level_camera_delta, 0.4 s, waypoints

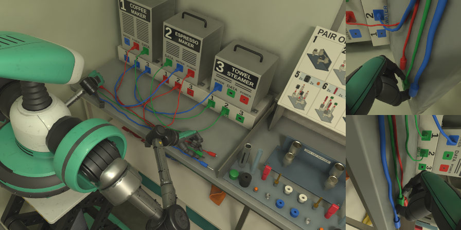R 140 972 761, 68 65 -33, 44 0 90, 13, tips 15 27 124, 15 67 125, 6 44 74, -10 40 65, -22 39 59. L -370 972 1162, -61 63 47, -62 -1 -79, 13, tips 14 -27 124, 15 -67 125, 7 -43 74, -10 -40 66, -21 -39 60. Base. Camera 983, 3 71 71, 100 -4 0

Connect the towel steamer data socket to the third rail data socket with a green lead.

R500501500500500500487t502519494i503482495m500500495r500500495l502500496 L501501501501500500487t501491500i501509500m500500500r500500499l500500500 B500500499
